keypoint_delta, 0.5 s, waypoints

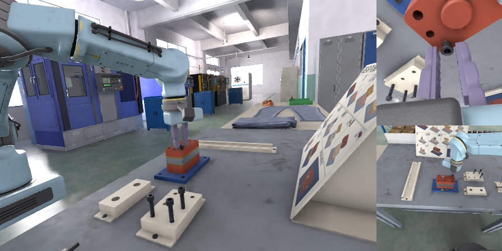R -38 138 517, 0 100 0, 82 0 57, 17. Camera 237, -1 18 98, 100 8 0

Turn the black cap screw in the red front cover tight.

R503502501505500494495500506
